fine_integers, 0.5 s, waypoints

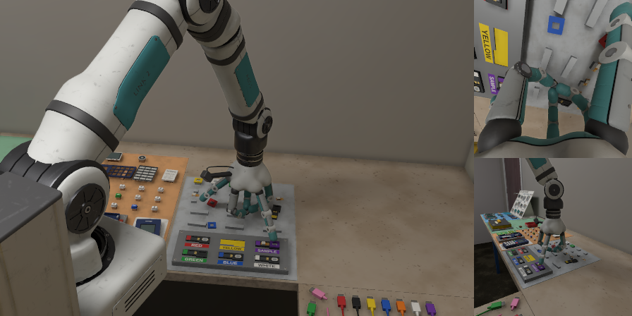R 590 -53 31, 1 0 -100, 97 -24 1, 10, tips 0 -12 133, 107 -35 135, 8 11 133, -8 11 132, -106 -35 135. Base. Camera -356 -451 822, 77 35 -53, 44 -90 4
59001,-5265,3106,24686,19377,115,1001,0,-1245,13289,10665,-3467,13466,760,1091,13338,-764,1086,13249,-10594,-3488,13497,0,0,0

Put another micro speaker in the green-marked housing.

46545,-2969,2527,19378,24728,15,574,0,-1020,13272,10657,-3457,13475,612,939,13216,-652,971,13130,-10583,-3493,13505,17,-45,0
